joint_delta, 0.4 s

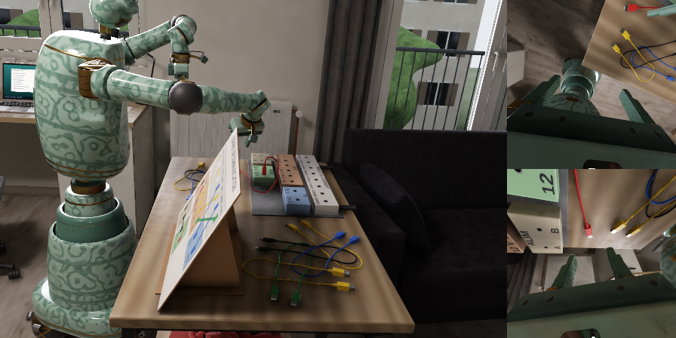R joints 100 42 -100 81 147 -81 128, 544 -161 95, -15 54 -83, -96 -26 0, 56. L joints 126 5 -91 106 -97 102 -112, 345 -50 240, 0 0 -100, 0 -100 0, 110. Torso joints 268. Base. Camera 255 -1636 582, 21 91 -36, 98 -21 6

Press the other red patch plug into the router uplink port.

R364508610444567511403500 L502500501500501501499500 T499 B500500500
